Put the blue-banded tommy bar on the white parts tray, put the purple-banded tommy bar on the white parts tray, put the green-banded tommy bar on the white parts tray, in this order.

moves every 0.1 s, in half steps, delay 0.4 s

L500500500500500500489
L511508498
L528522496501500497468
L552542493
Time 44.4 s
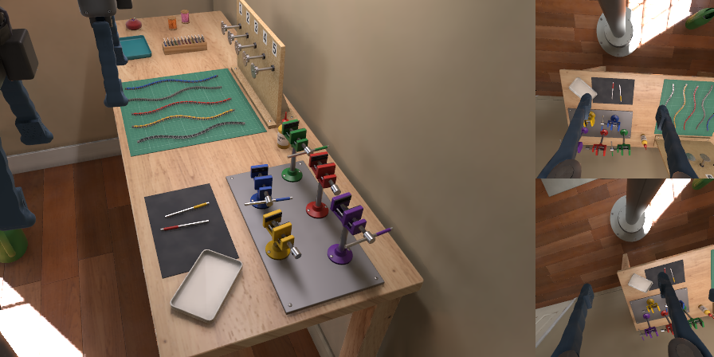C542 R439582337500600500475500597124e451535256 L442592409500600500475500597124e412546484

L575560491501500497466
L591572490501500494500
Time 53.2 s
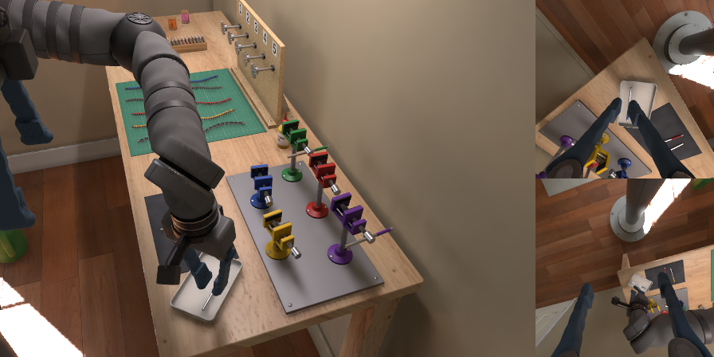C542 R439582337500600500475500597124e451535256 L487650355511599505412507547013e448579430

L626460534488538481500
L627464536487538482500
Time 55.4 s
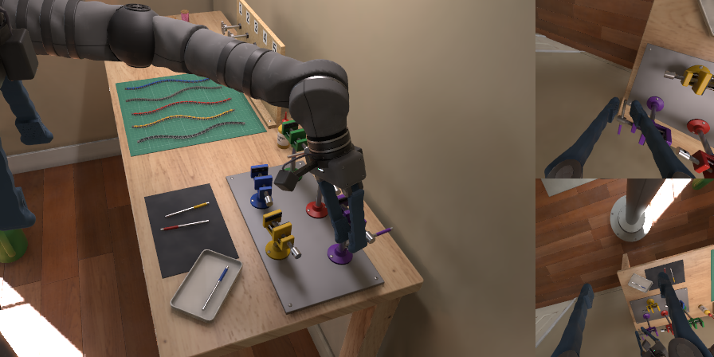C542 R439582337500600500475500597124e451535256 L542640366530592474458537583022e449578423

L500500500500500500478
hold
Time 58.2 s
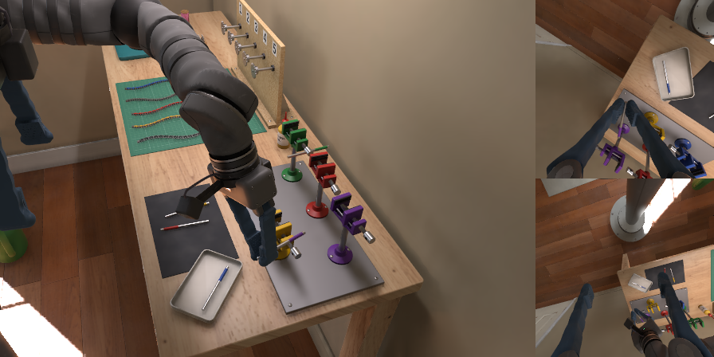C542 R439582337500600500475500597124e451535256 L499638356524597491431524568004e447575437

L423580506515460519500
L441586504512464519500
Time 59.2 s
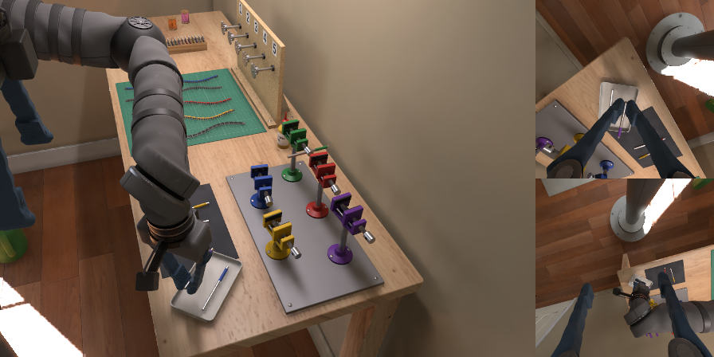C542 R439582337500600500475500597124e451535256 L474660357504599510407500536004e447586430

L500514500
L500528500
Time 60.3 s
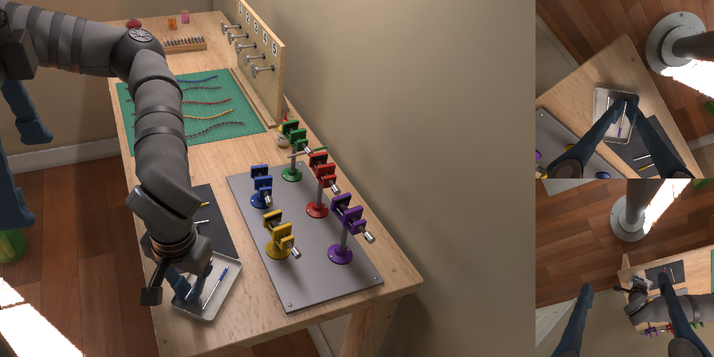C542 R439582337500600500475500597124e451535256 L473668357504599510407500536004e446591430

hold
hold
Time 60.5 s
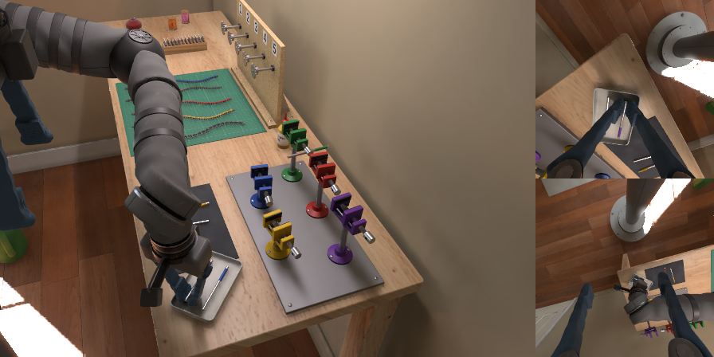C542 R439582337500600500475500597124e451535256 L473668357504599510407500536007e445591430

L501472502
L506442506500502500500
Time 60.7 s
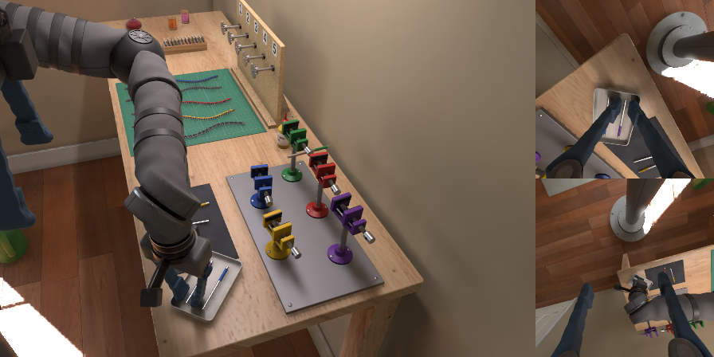C542 R439582337500600500475500597124e451535256 L473668357504599510407500536013e445591430

L516408521500510500500e509440522
L526390538501522502509e508424535
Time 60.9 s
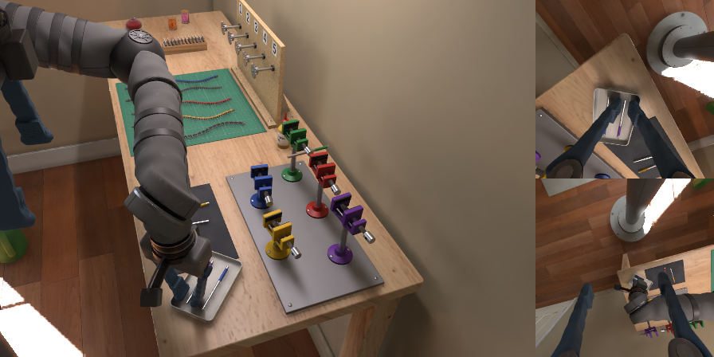C542 R439582337500600500475500597124e451535256 L473668357504599510407500536013e445591430

L539388558501530502500e501418549
L549396573501534502500e495418560
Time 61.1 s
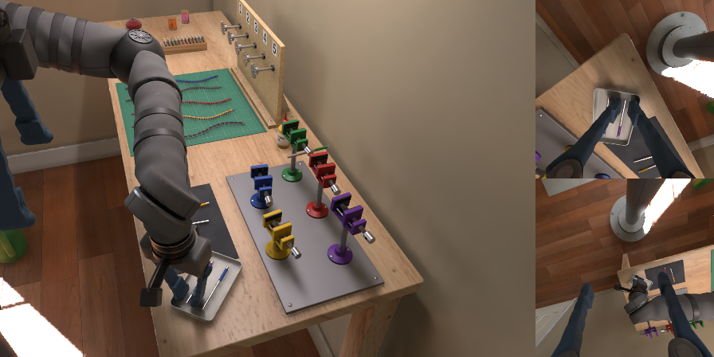C542 R439582337500600500475500597124e451535256 L474666357504599510407500536013e446589430

L561414589500536500500e488430567
L570432603500536500500
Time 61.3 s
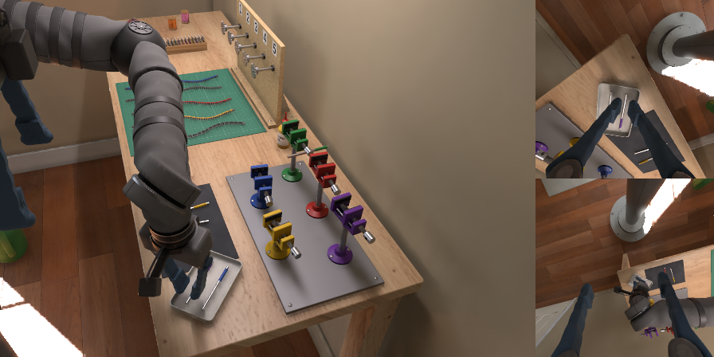C542 R439582337500600500475500597124e451535256 L475658359505599510408501538013e447583433

L575450611500536500500
L578460616502536499500
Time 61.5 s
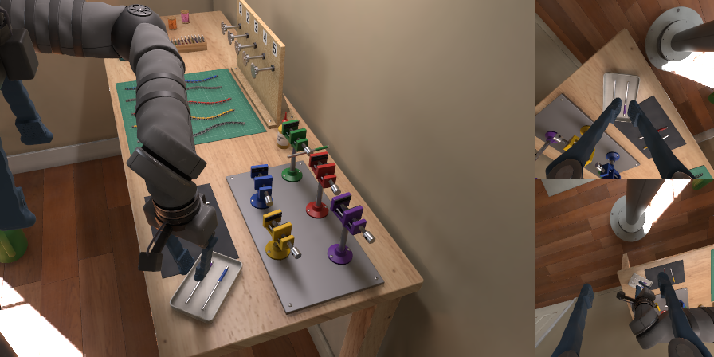C542 R439582337500600500475500597124e451535256 L478649364505599509411500546013e446577438

L579466618502536499500
L579470618502536499500
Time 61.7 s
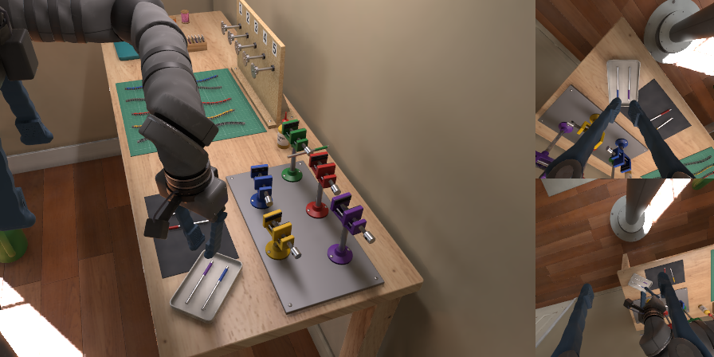C542 R439582337500600500475500597124e451535256 L483643371506599509417500555022e445572443

L581470619500536500500
L581472619500536500500
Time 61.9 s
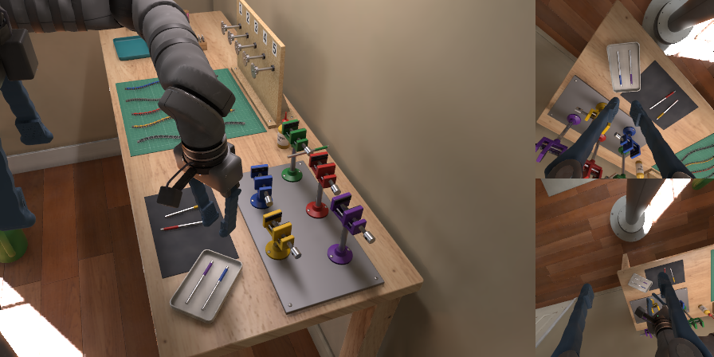C542 R439582337500600500475500597124e451535256 L489639380507599508422500563022e443568449

L581470619500536500500e482482531
L579476618502536499500e488488522
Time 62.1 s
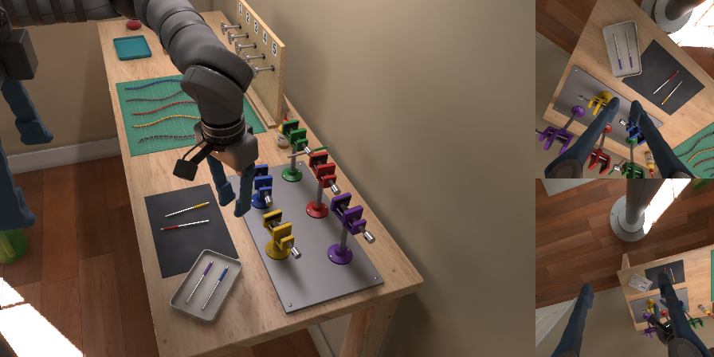C542 R439582337500600500475500597124e451535256 L495636389508599508429500571022e441565453

L575498611502532499500
L568524596502526499500
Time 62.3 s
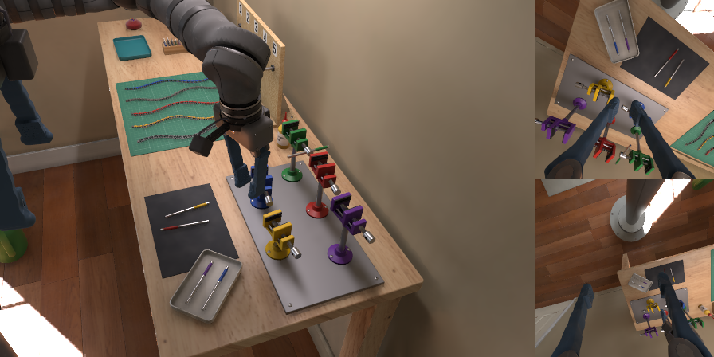C542 R439582337500600500475500597124e451535256 L502634399509599507437500577022e439563457

L552544571502518499500
L533548545
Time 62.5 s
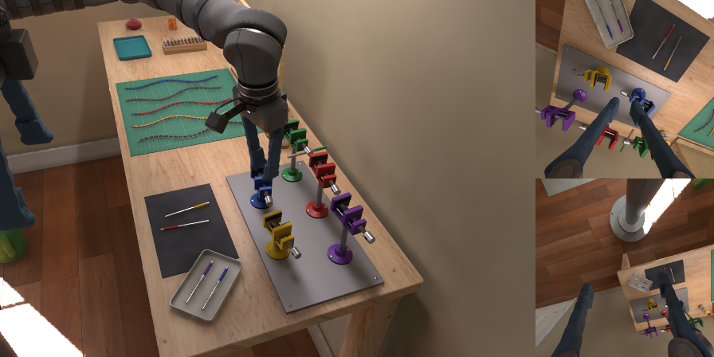C542 R439582337500600500475500597124e451535256 L508631408509599506445500583022e438562459

L517536520
hold
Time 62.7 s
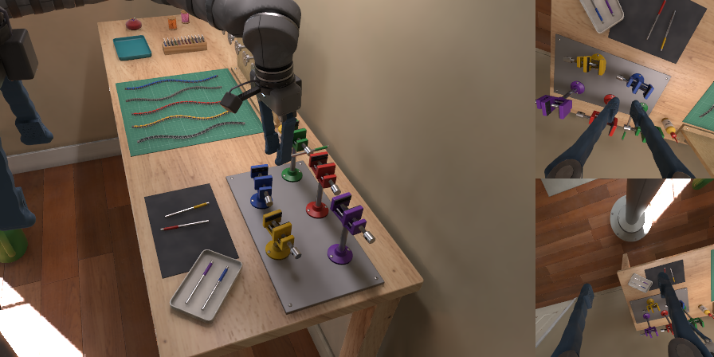C542 R439582337500600500475500597124e451535256 L514631417509599505452500588022e438562459

L504508502
hold
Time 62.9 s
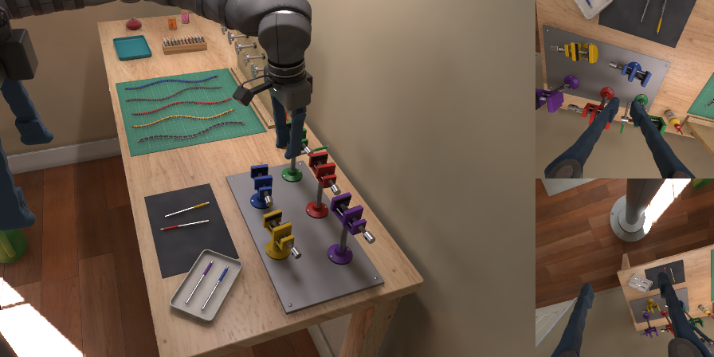C542 R439582337500600500475500597124e451535256 L518635423509599504457500590022e438564458

hold
hold
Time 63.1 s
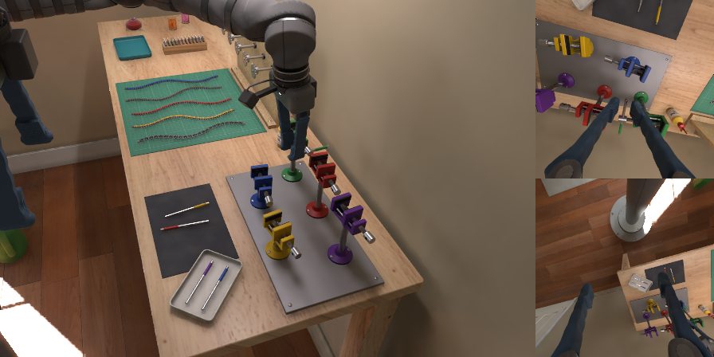C542 R439582337500600500475500597124e451535256 L519638425510599505458500591022e438566458

hold
L501508502
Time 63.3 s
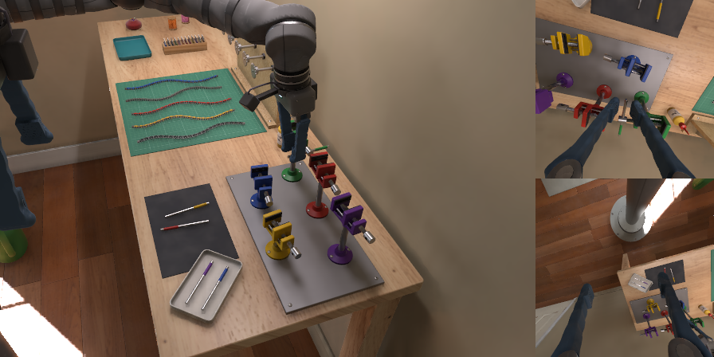C542 R439582337500600500475500597124e451535256 L520638425510599505458500591022e438566458

L501514502
L501516502
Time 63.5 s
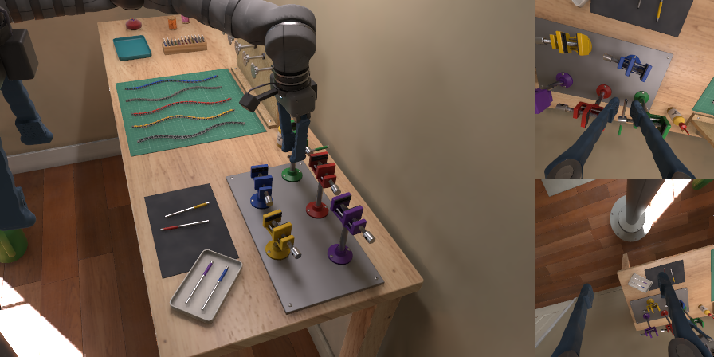C542 R439582337500600500475500597124e451535256 L520638425510599505458500591022e438566458

hold
hold
L500502500
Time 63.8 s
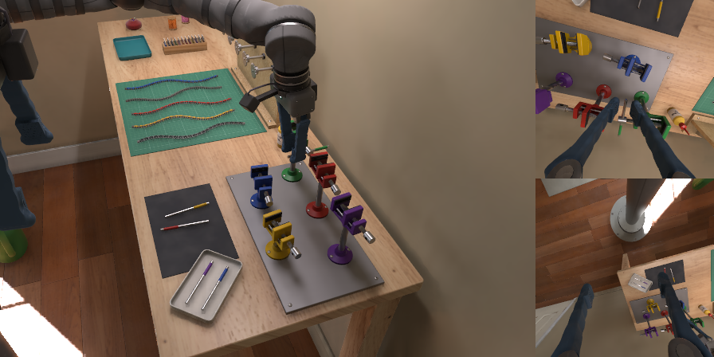C542 R439582337500600500475500597124e451535256 L520639425510599505458500591022e438566458

L500502500500500500478
hold
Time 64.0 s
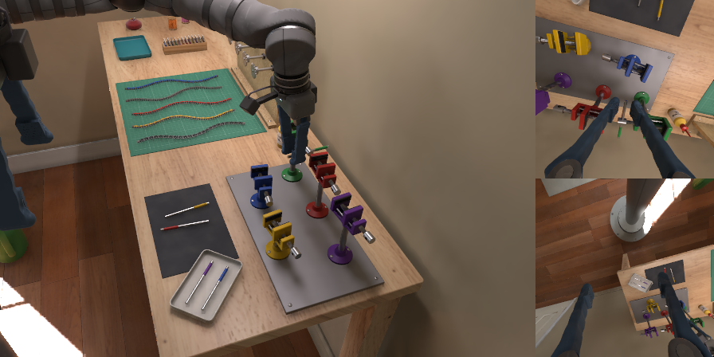C542 R439582337500600500475500597124e451535256 L520640425510599505458500591022e438567458

hold
hold
hold
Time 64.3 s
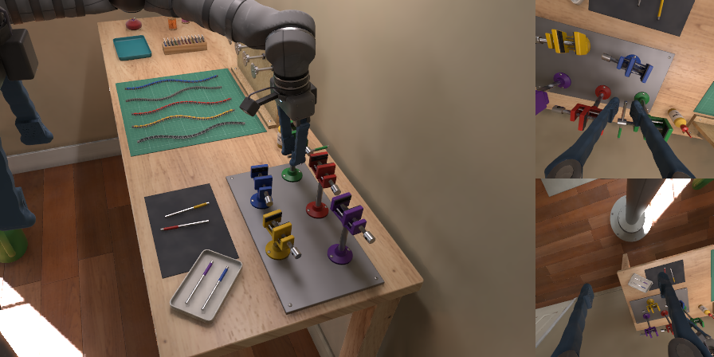C542 R439582337500600500475500597124e451535256 L520641425510599505458500591022e438567458

hold
hold
hold
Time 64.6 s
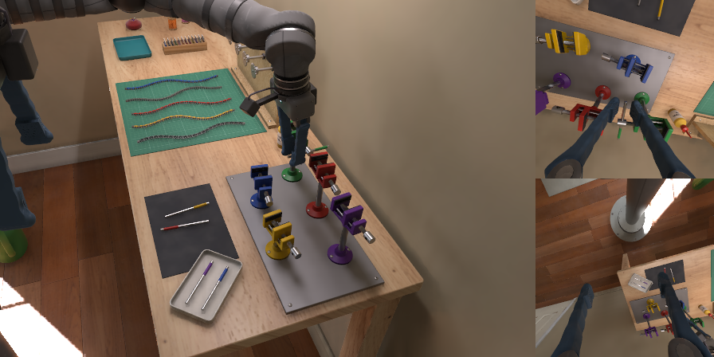C542 R439582337500600500475500597124e451535256 L520641425510599505458500591007e438567458

L493500497
L484500494
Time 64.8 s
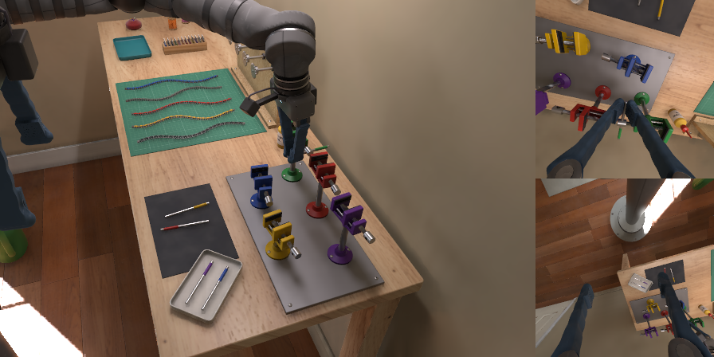C542 R439582337500600500475500597124e451535256 L520641425510599505458500591004e438567458

L471498488
L459498481
L446500475
L437500471
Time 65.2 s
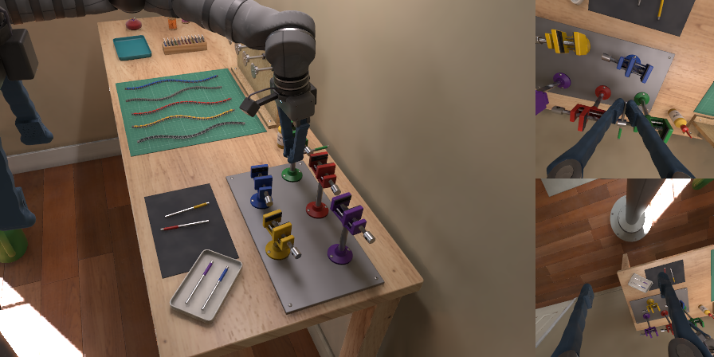C542 R439582337500600500475500597124e451535256 L519641425510599505458500591004e438567459

L430500468
L427496468498498501500
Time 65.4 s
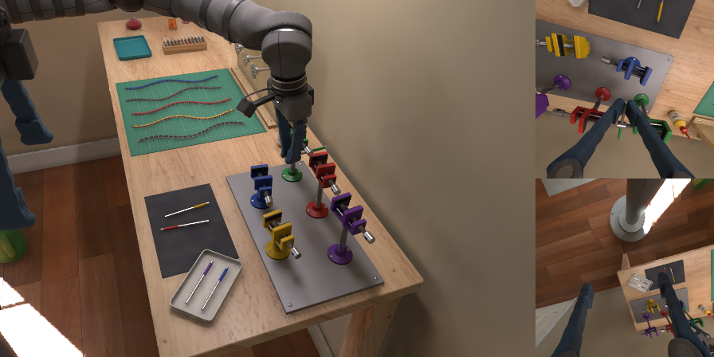C542 R439582337500600500475500597124e451535256 L517641424510599505458500591004e437567461

L431480466498496501500
L436462462498492501500
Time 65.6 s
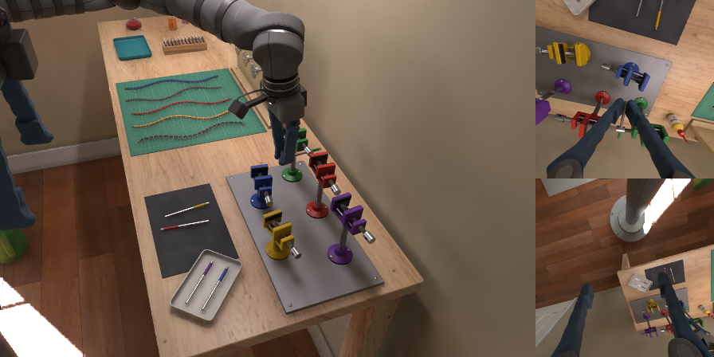C542 R439582337500600500475500597124e451535256 L512641421511599505458500591004e435567463

L440462436499482503500e504488495
L444476405498470504500
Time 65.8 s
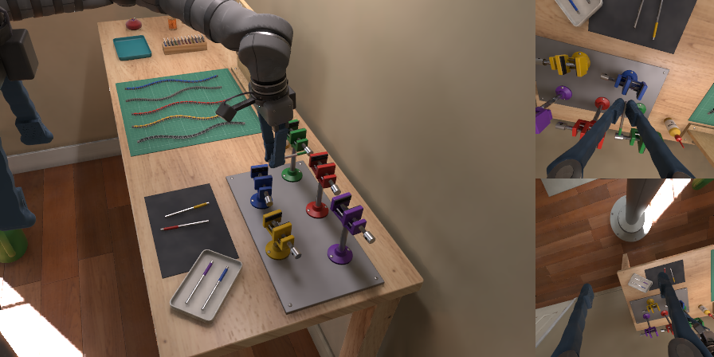C542 R439582337500600500475500597124e451535256 L507641419511599505458500591004e433566466

L447496380498462504500
L452510369498458504500
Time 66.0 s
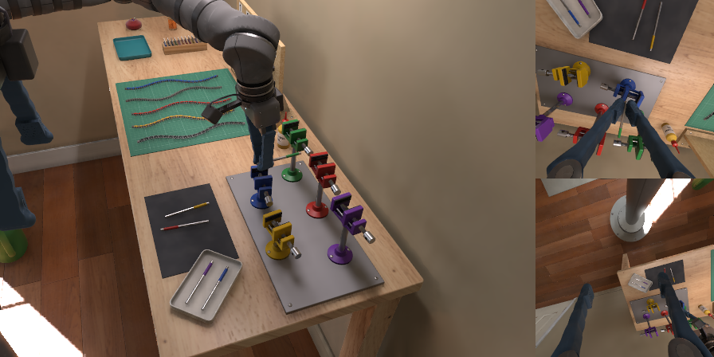C542 R439582337500600500475500597124e451535256 L500638416511599505456500590004e432565468

L452516365497456502500
L453520362497456502500
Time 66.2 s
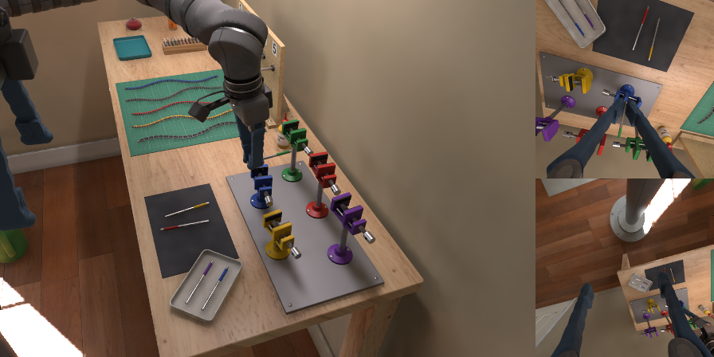C542 R439582337500600500475500597124e451535256 L496635409510599505450501587004e433564467

L451524363497456502500
L452528365497456502500e539540404
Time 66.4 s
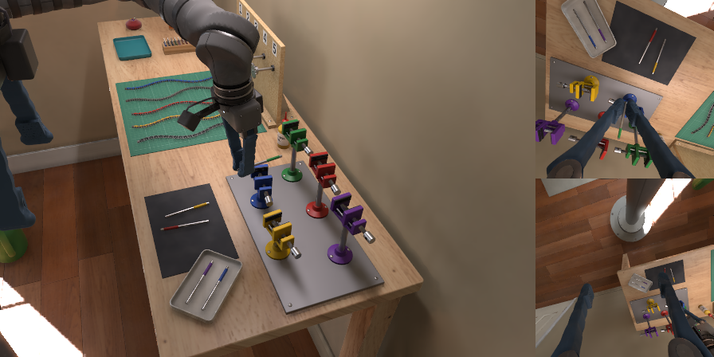C542 R439582337500600500475500597124e451535256 L493636402509599506443500582004e436565462

L455542370497456502500e533552403
L458560378497456502500e525564406
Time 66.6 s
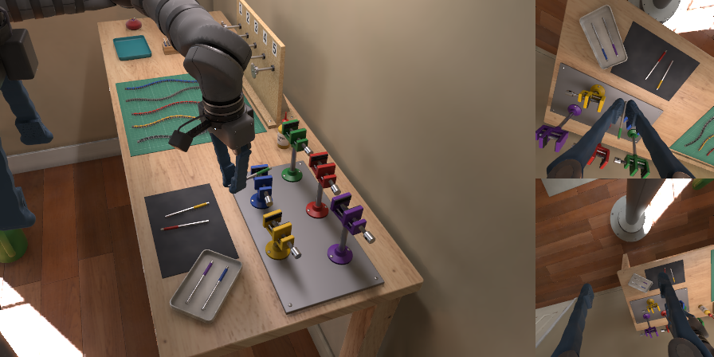C542 R439582337500600500475500597124e451535256 L489637391507600506433500574004e440567455

L465580399497458502500e515574419
L472592423498462501500e506578435
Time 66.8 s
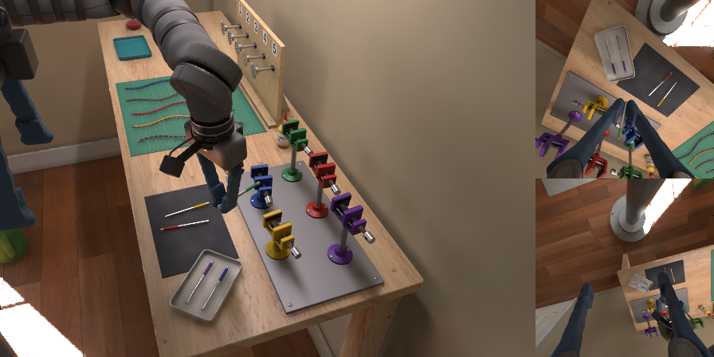C542 R439582337500600500475500597124e451535256 L486639380506600506424500566004e443570448

L481586448497472499500
L489570467497482499500
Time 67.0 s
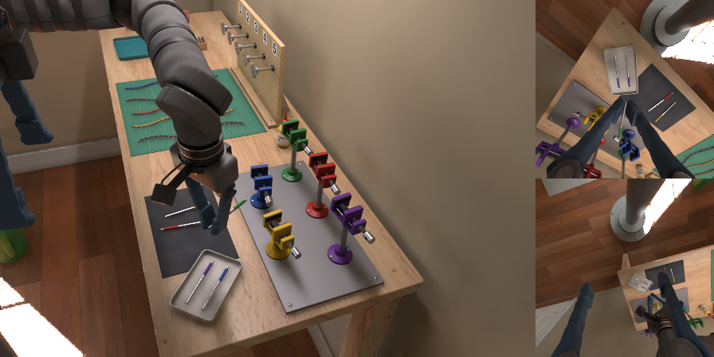C542 R439582337500600500475500597124e451535256 L482642369504600506417500556004e446574440

L494544483
hold
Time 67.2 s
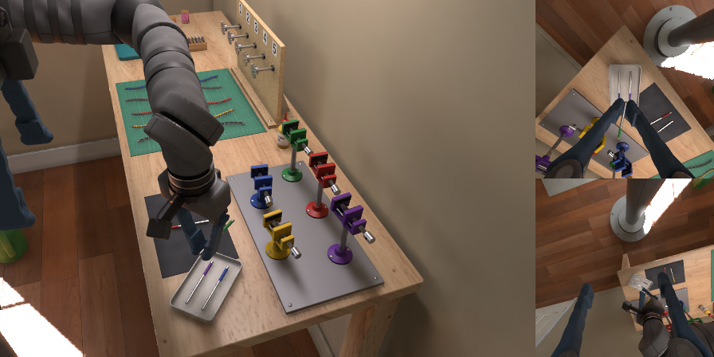C542 R439582337500600500475500597124e451535256 L479649361503600506411500546004e447580434

hold
hold
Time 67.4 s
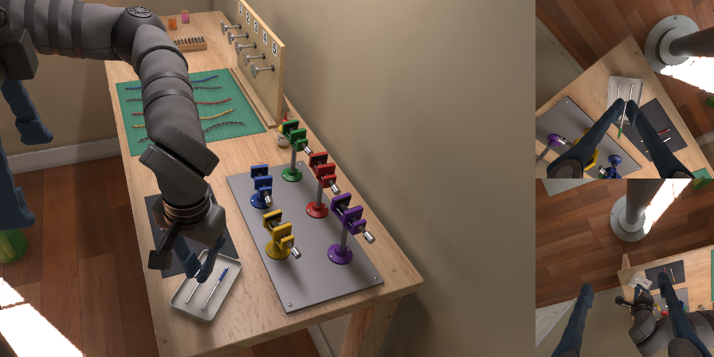C542 R439582337500600500475500597124e451535256 L478656357502600506408500538004e447585431

hold
L501516502
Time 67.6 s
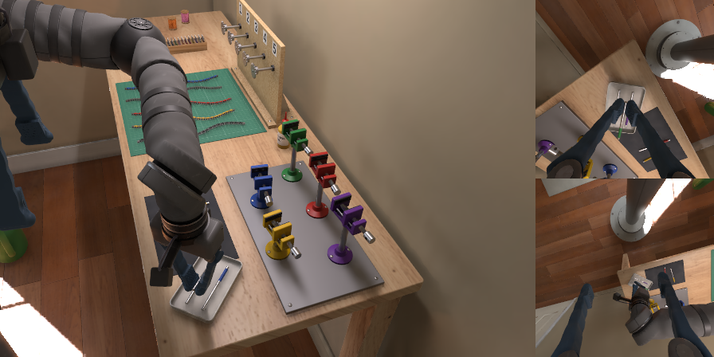C542 R439582337500600500475500597124e451535256 L477660356502600505407500536004e446587430

L501530502
L500538500
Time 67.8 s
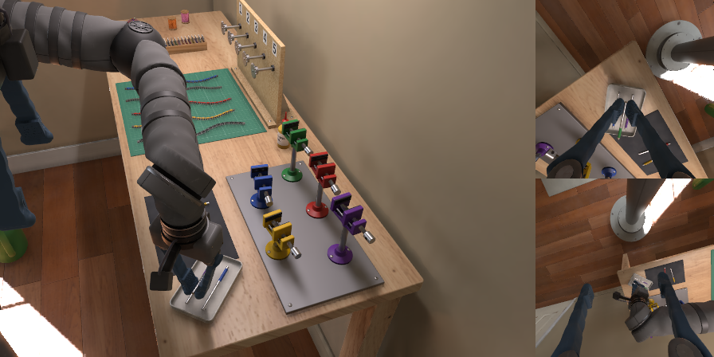C542 R439582337500600500475500597124e451535256 L477660356502600505407500536004e446587430

L500538500
L500530500
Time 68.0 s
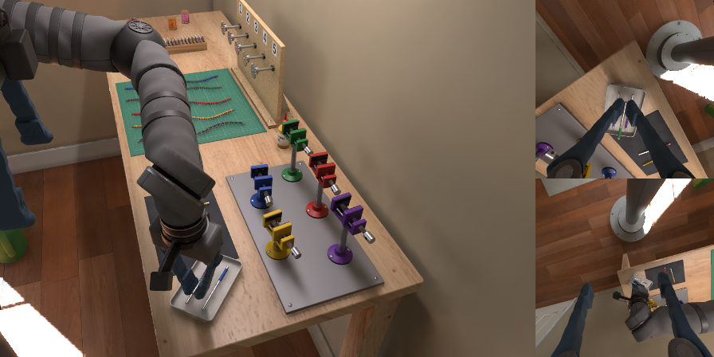C542 R439582337500600500475500597124e451535256 L477660356502600505407500536004e446588430

L500520500502498499510
L500510500502500499507
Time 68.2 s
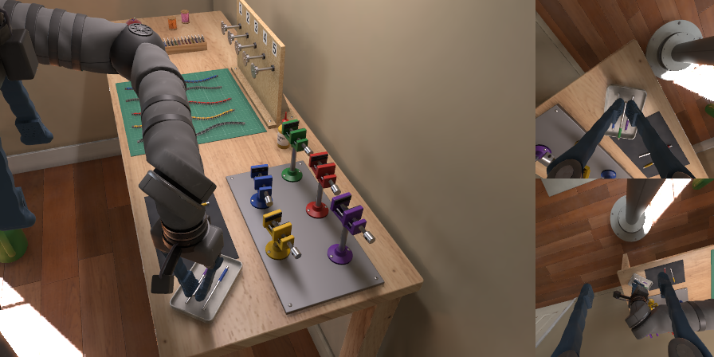C542 R439582337500600500475500597124e451535256 L477664356502600505407500536004e446589430

L499504498500500500500
L500502500500500500500
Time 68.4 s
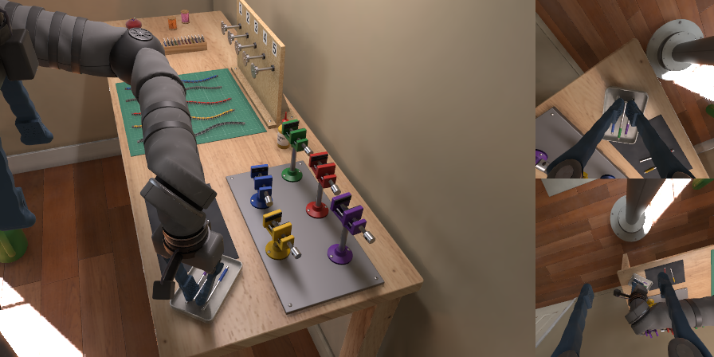C542 R439582337500600500475500597124e451535256 L477667356502600505407500536004e446591429

hold
hold
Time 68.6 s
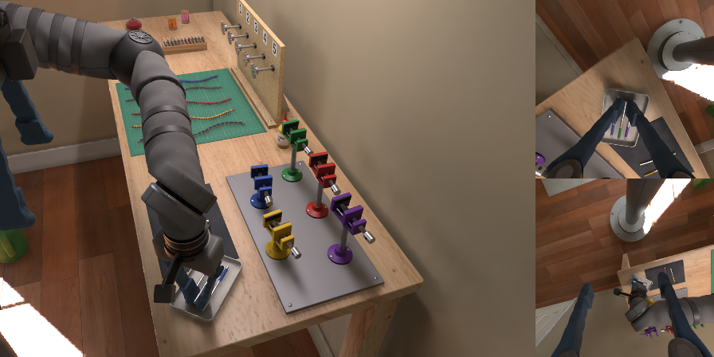C542 R439582337500600500475500597124e451535256 L477667356502600506407500536004e445591429

hold
hold
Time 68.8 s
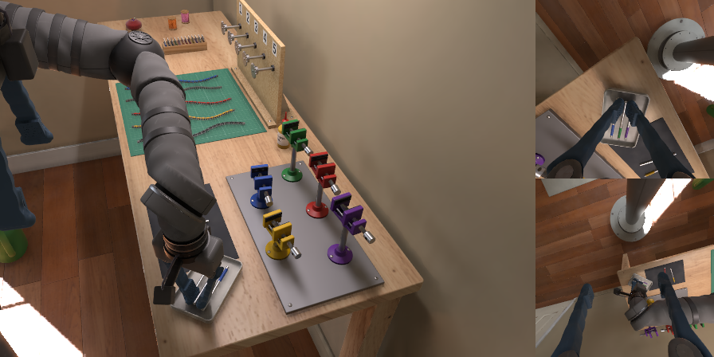C542 R439582337500600500475500597124e451535256 L477667356502600506407500536013e445591429

L500476500
L499450498500500500540
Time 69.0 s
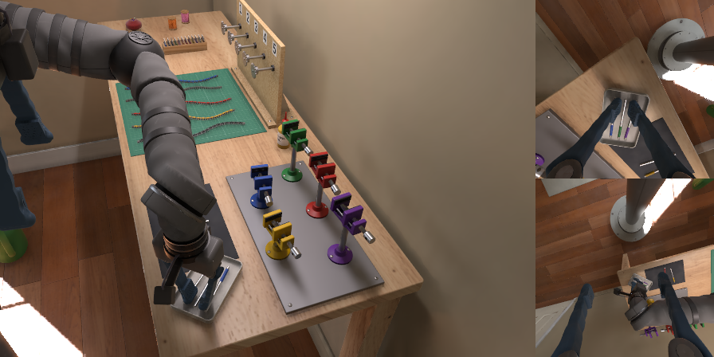C542 R439582337500600500475500597124e451535256 L477667356502600506407500536013e445591429

L494418499500500500540
L488398500500500500540e510444512
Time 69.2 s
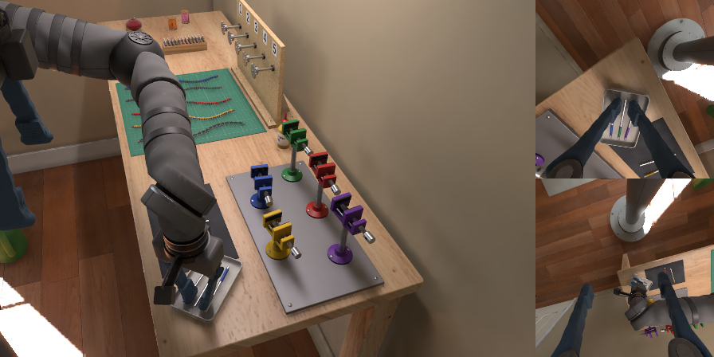C542 R439582337500600500475500597124e451535256 L477667356502600506407500536013e445591429

L479388501500500500540e509440514
L469388500500500500540
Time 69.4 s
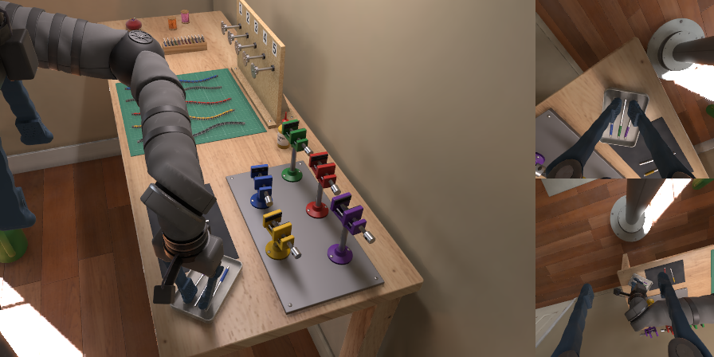C542 R439582337500600500475500597124e451535256 L477665356502600506407500536013e446590429

L468402499501500502540
L473422498501500502540
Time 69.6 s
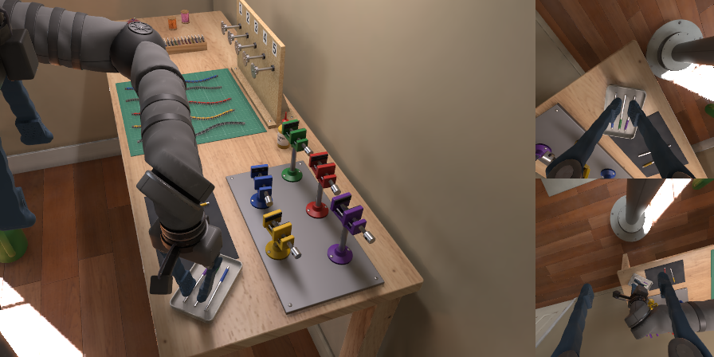C542 R439582337500600500475500597124e451535256 L477657356503600506407501536013e447585430

L483450499501500502540
L491474501501500502540
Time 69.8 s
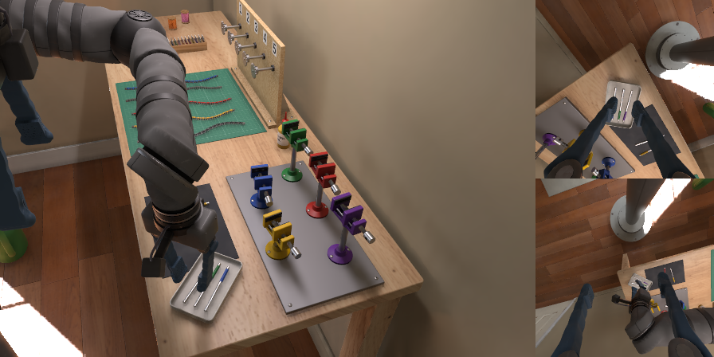C542 R439582337500600500475500597124e451535256 L475648356503600505407501536052e447580432

L496490500501500502540
L498498501500500500540
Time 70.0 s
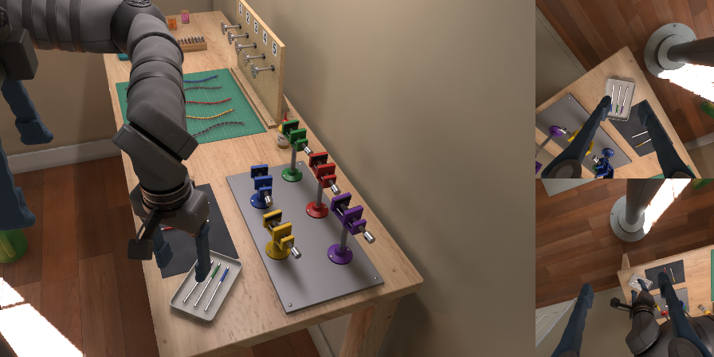C542 R439582337500600500475500597124e451535256 L472640355503600506407501536053e448576432

L500500500500500500533
hold
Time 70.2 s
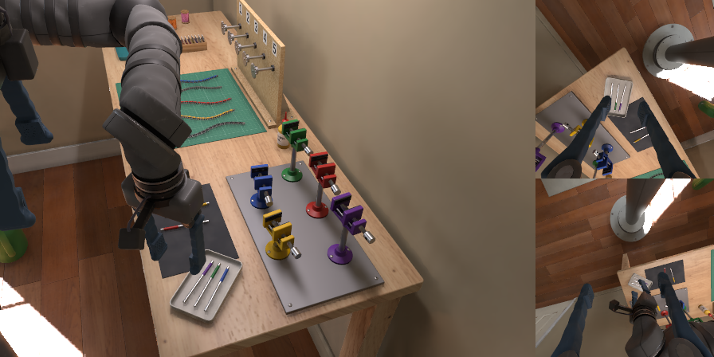C542 R439582337500600500475500597124e451535256 L471638355503600506407501536066e448574433

hold
hold
